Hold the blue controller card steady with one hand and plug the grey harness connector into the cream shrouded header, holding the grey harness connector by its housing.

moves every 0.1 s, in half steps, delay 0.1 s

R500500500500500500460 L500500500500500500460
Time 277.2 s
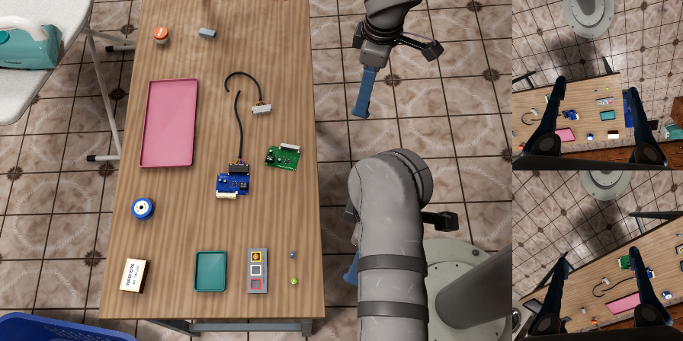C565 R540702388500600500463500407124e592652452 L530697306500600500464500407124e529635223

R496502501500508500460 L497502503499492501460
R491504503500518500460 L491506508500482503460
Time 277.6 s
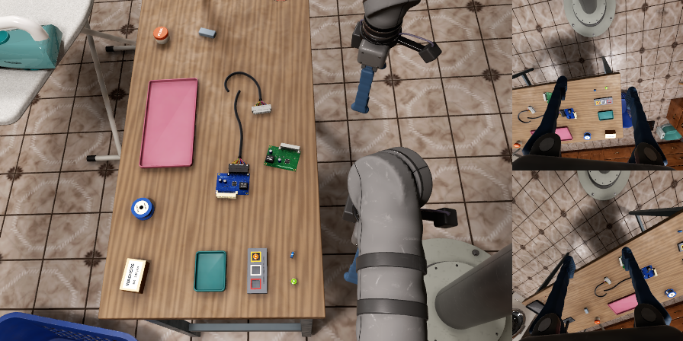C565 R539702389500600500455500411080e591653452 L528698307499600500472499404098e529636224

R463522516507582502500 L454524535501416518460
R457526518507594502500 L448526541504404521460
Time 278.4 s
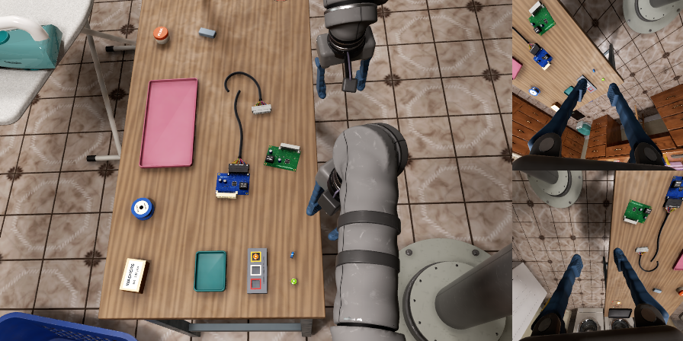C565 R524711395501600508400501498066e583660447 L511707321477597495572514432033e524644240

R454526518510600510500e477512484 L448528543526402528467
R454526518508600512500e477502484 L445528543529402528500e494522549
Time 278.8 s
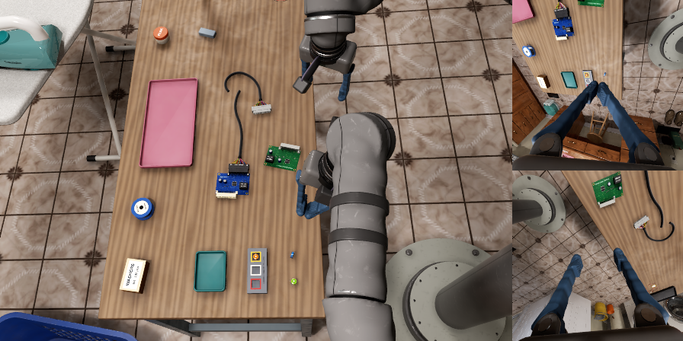C565 R517715398502599512416495553066e579661444 L502712328466594493593533485000e523649249

R453526520509600516500e478500482 L446528542536406530500e502484552
R453528520508600517500e477500481 L446528545540408531500e505482555
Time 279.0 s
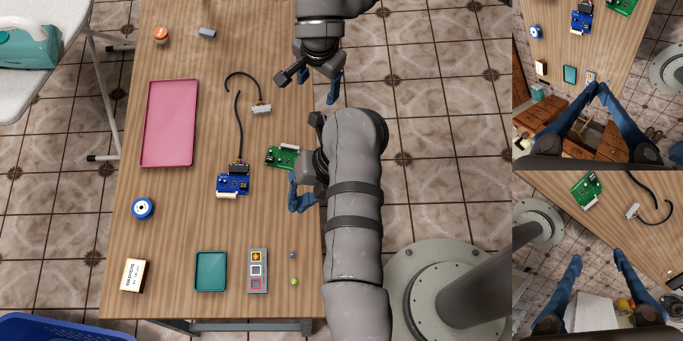C565 R513717400502599514435490575066e577662442 L497714332460591492590540514000e523648254

R453528520508598517500e477498481 L446528545543410531500e507486557
R454528521508598517500e475500479 L446528545546410531500e508486558
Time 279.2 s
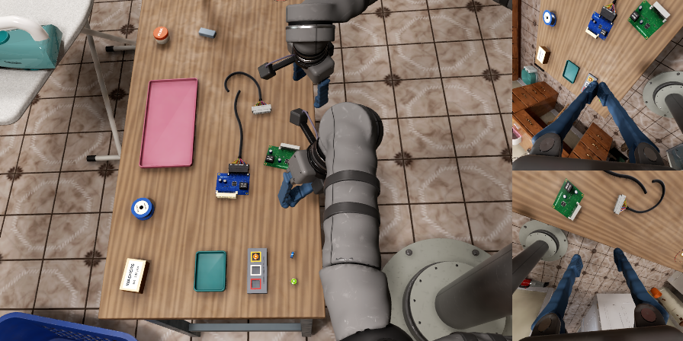C565 R509720401502599516459486590066e575661440 L493717335455589491579545541000e523646259

R454528518509598519500e474504478 L445528543548412531500e509490560
R455528520511598520500e475504477 L446528542551412531500e512492563
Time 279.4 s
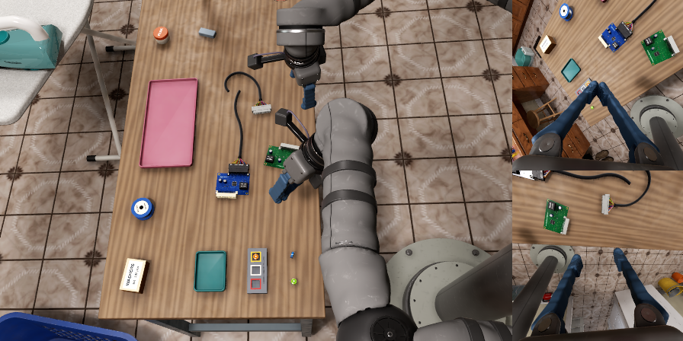C565 R505722403502598518487482598066e572661439 L488719339449586490561544566000e524645264

R454528518509598522500e474502475 L446528542554414532500e513498564
R453528520509598522500e474500475 L448528543557416532500e516500567
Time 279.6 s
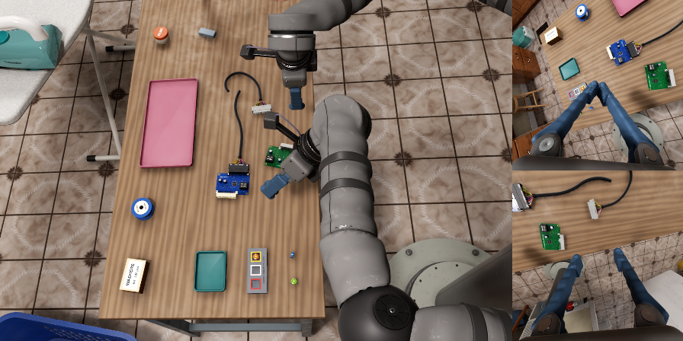C565 R501724405502598521516479597066e570662436 L484722342444582489538537584000e525645270

R453528520509598524500e473498474 L446530545558418533500e517506569
R453530520509598524500e473506471 L448530543561420533500e519516567
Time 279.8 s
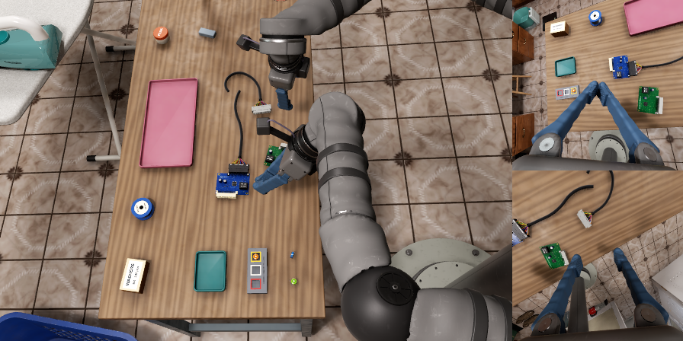C565 R497727406502597522544479587066e568662434 L479724346440579488514525596000e526645275

R453530520510598526500e473506471 L448530543562424535500e518532563
R454532518509598527500e473510468 L448532543564426533500e519542562
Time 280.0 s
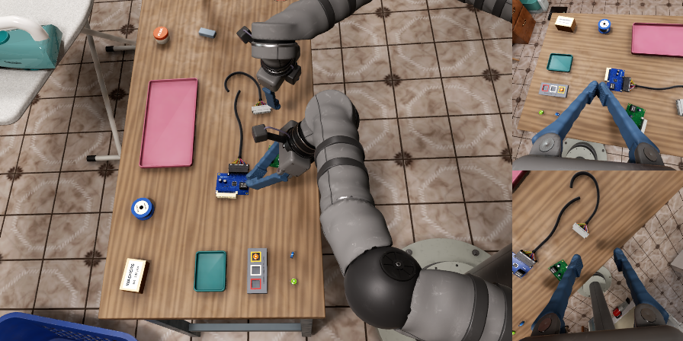C565 R493729408502597524568481571066e565662431 L475727350435575487489508599000e528647281

R453532520509596527500e471506466 L448534543567428533500e521554560
R455534520509596527500e472506464 L448536543568428535500e523562560
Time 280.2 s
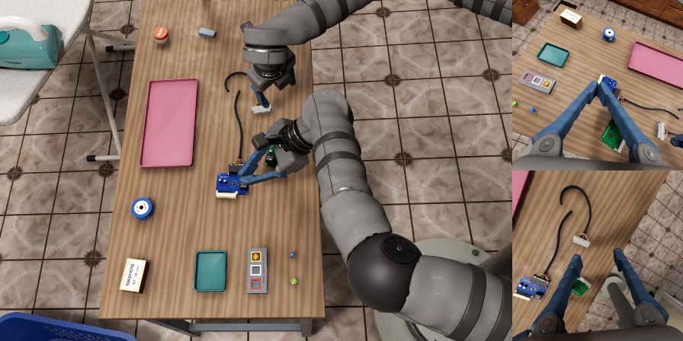C565 R489732409502596527586485549066e563663429 L470729353431571486469488594000e530652286

R457534518509590527500e472508464 L450536541567436533500e528560559
R463534516509580524500e476512465 L456538535561444530500e528562553
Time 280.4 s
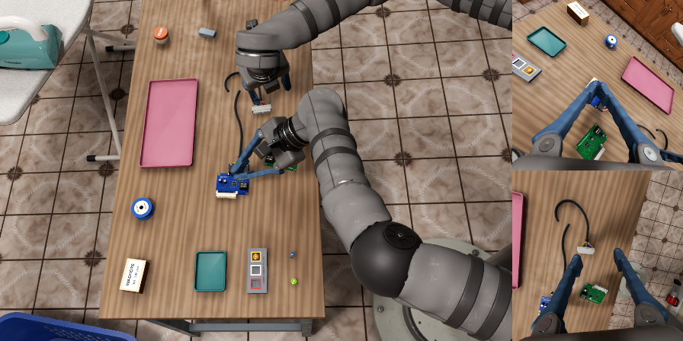C565 R485735411503596528597491523066e560663425 L466732357427567485453467582000e532657292

R471532513508560520500e483514473 L468536527547458524500
R480532508505540514500e488512481 L480536519532474517500
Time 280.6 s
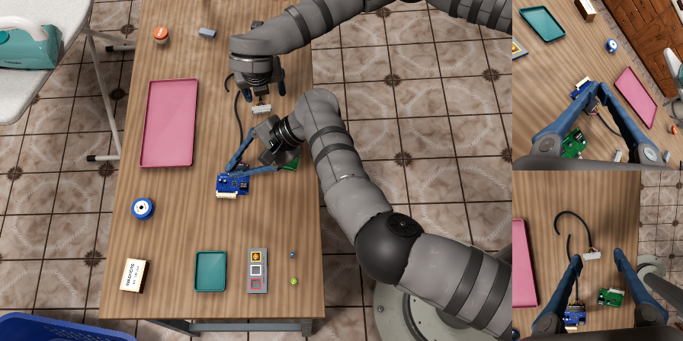C565 R483738412503595530600496503066e558664422 L463735359424563485446451568000e534662296

R490526504503520509500 L490528510517486509500
R496516501 L494518503
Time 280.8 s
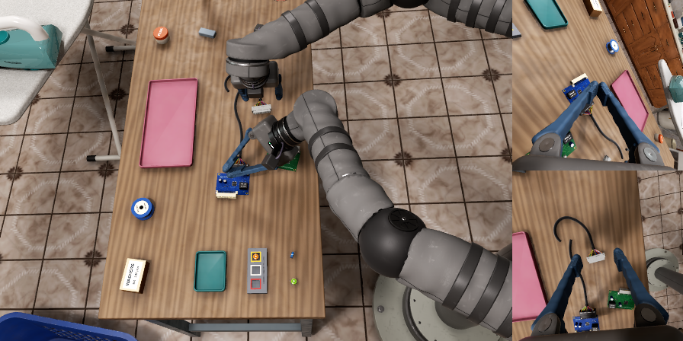C565 R482740413502595531600499494066e557665421 L461738361423562485444445562000e536665297

hold
L500502500
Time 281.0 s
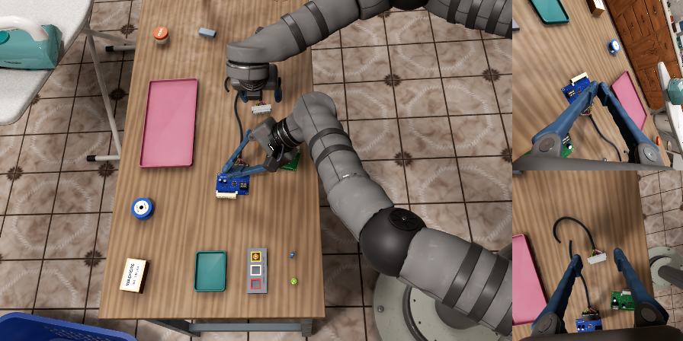C565 R481741413502595531600500494066e557666421 L461739361423561484444445561000e536666298

R500500500
hold
R500502500 L500502500
R499512501504502499500 L499510501500500503500
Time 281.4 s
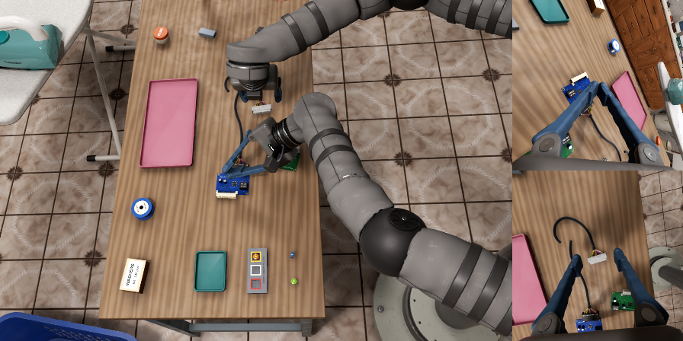C565 R481741413502595531600500494066e558666421 L461739361423561485444444561000e536666298

R496522504510502499500 L494522503
R496538507513504499500 L493536504500500506500
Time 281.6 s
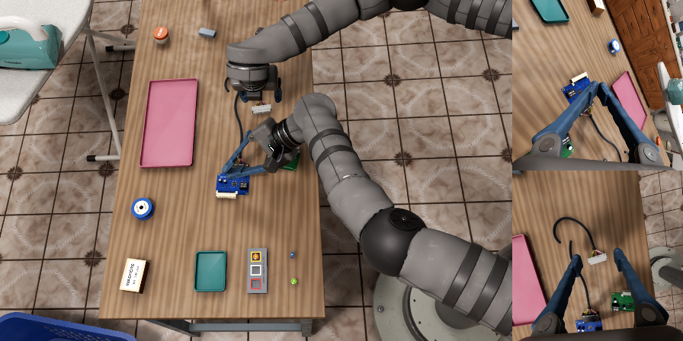C565 R481743413503594533600500493066e557666420 L461740361422561485444444561000e537668298

R494546508516504499500e483516470 L490544504498498507500
R496548507513504499500e484514471 L491546503498500507500
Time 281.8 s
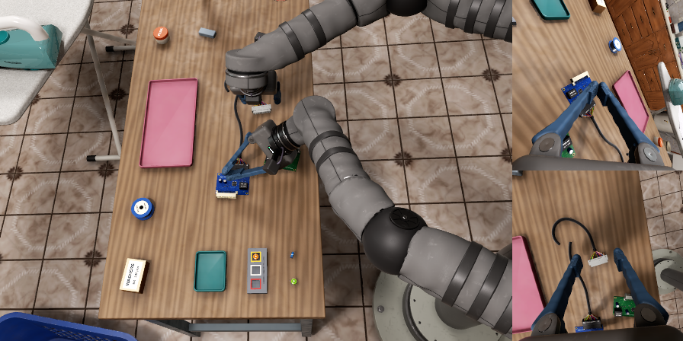C565 R481746414503593536600500492066e556668418 L460744361421559484445443561000e538671300

R496540504e488510476 L494542503500500506500
R499530501506500500500 L497532500
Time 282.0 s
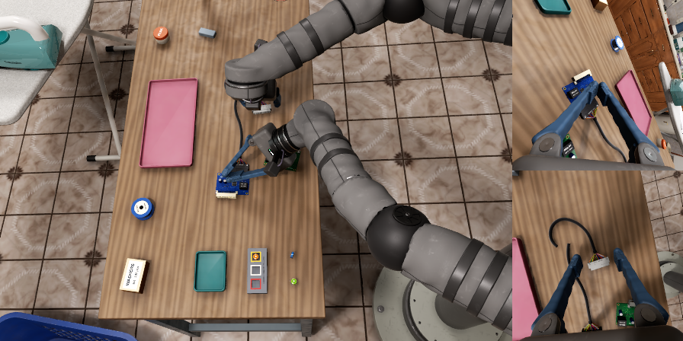C565 R480750414504592539600500491066e554669415 L459748361420558484446443561000e540675302

R499520501 L499524501
R500512500 L500520500
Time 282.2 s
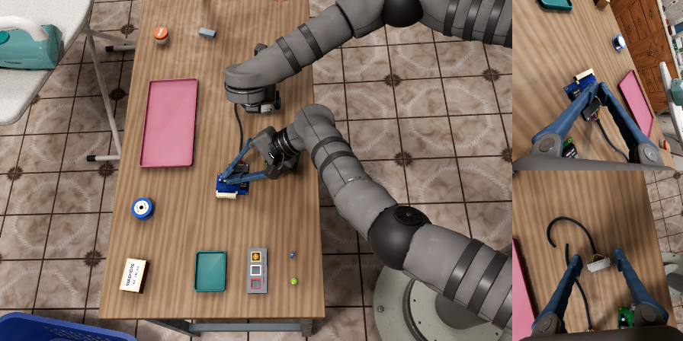C565 R480752414504591541600500491066e554670414 L459750361420558484446442561000e541677302

L501516499
R500502500 L503516497
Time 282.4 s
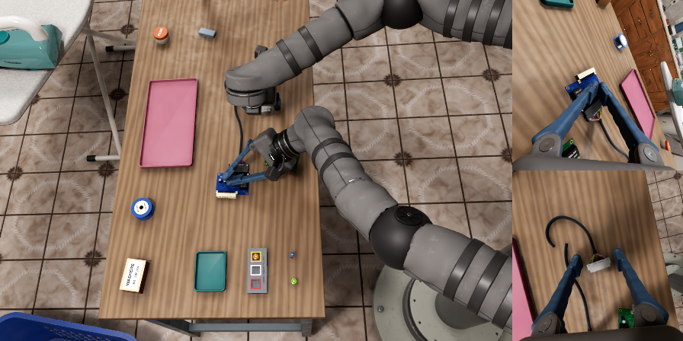C565 R480753414504591541600500491066e554670414 L459751361420557484446442561000e542678302

L503516497
L504522496
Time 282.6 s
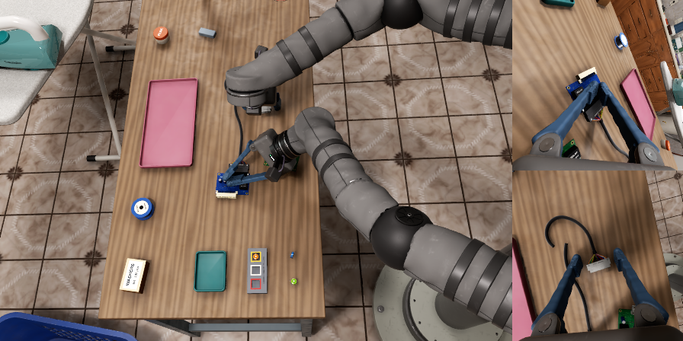C565 R480753414504591541600500491066e554670414 L459751361419557484447442561000e542678302

L504526496
hold
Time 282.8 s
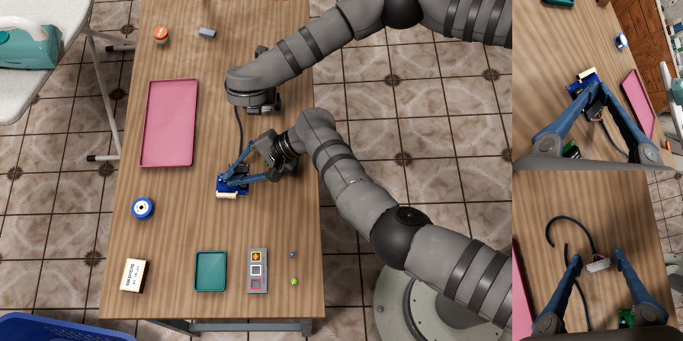C565 R480753414504591541600500491066e554670414 L459751361419556484447441561000e542678302

hold
hold
hold
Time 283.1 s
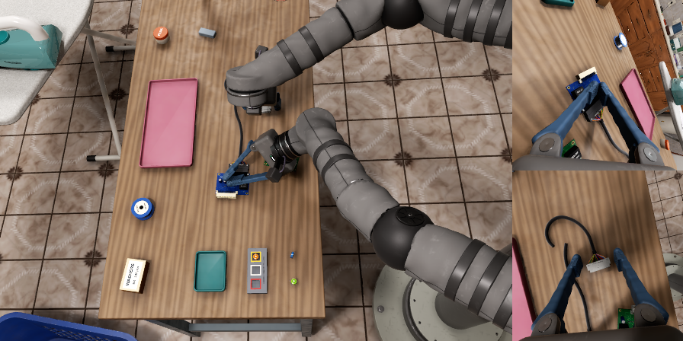C565 R480752414503591541600500491066e554670414 L459751361419556484447441561000e542678302

hold
hold
R497502500
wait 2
R499502501 L504526493
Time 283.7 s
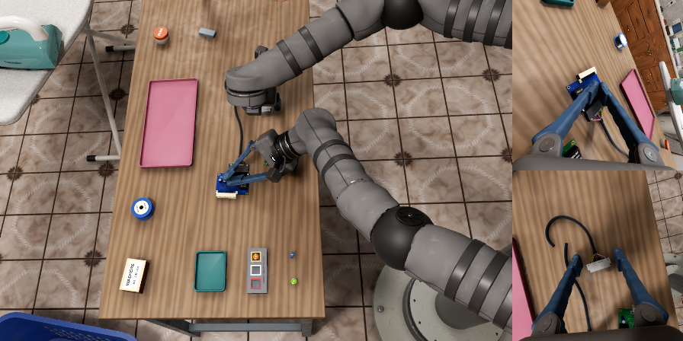C565 R480753414504591541600500491066e554670414 L459751361419556485448441561000e542678302

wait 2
R499502501500500500460
R499502501500500500460
R499502501500500500460
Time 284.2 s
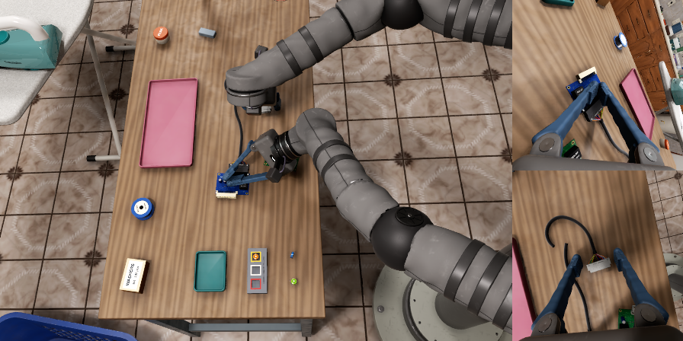C565 R480753414503591541600500491066e554670414 L459751361419556485448441561000e542678302

R497502500500500500460
R499502499500500500460
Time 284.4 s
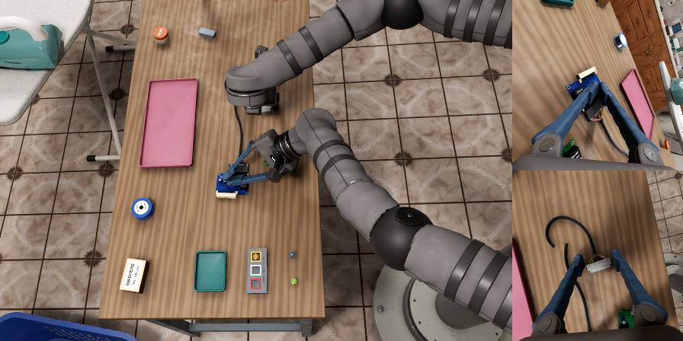C565 R480753415503591541600500491049e554670414 L459751361419556485448441561000e542678302

R499500499500500500490
R500498500500500500490
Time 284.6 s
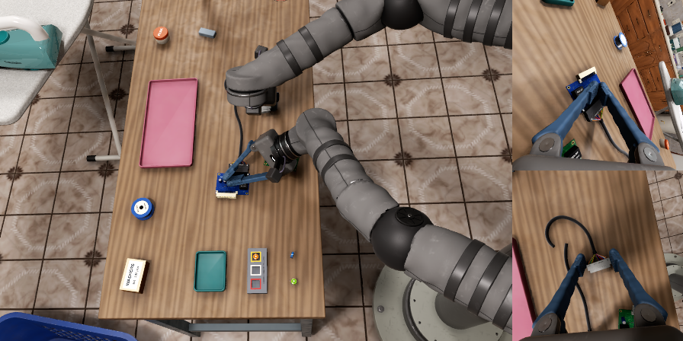C565 R480753414503591541600500491049e554670414 L459751361419556485448441561000e542678302

R499490501500500500490
R499478501
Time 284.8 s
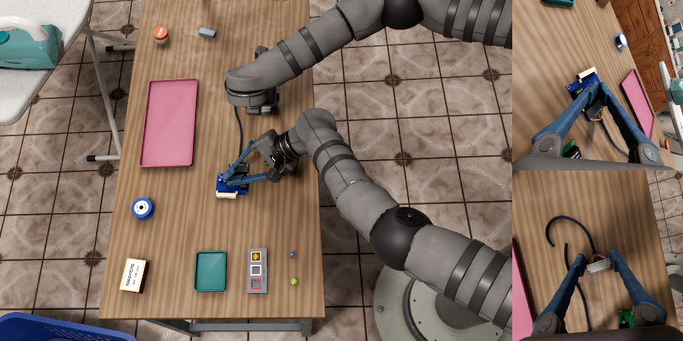C565 R480752414503591541600500491048e554670414 L459751361419556485448441561000e542678302

R497454500
R499430499
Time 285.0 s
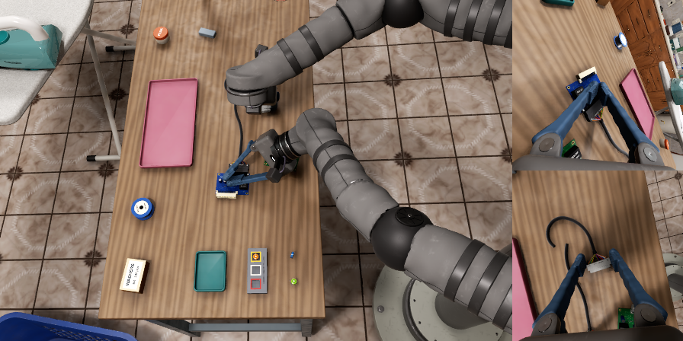C565 R480751414503591541600500491048e554668415 L459751361419556485448441561000e542678302

R495404494499494499500
R491392487499482499500
